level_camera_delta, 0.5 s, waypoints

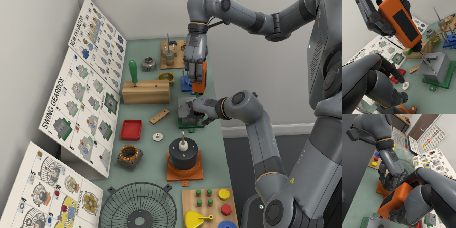R 54 683 879, 2 100 -2, -31 -1 -95, 36, tips 17 20 123, 26 72 125, 6 72 125, -13 42 57. L 50 787 775, -25 95 18, 77 31 -56, 9, tips 17 -29 124, 25 -64 125, 6 -44 75, -13 -41 67. Base. Camera 933, -4 70 71, 100 6 0

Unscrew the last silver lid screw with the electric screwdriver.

R498510500499500499486t503532490i498482495m500484494r500499500 L501500499500500500501t500500500i500500500m500500500r500500500 B500500500
